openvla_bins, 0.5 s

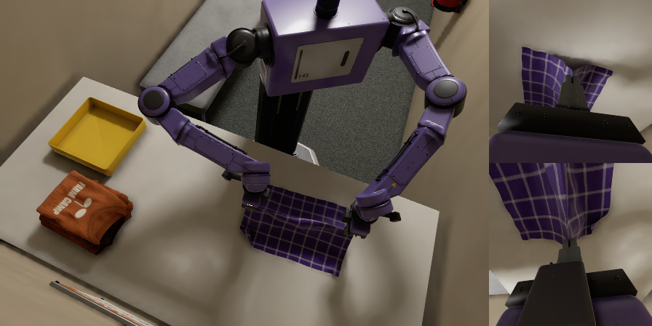R 25 137 1069, -3 52 85, -26 82 -51, 2. L 326 211 1035, -4 52 85, -26 82 -52, 2. Base. Camera 1093, 2 -49 -87

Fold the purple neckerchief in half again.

129 110 86 111 125 132 0 129 113 85 113 125 132 0 128 128 128
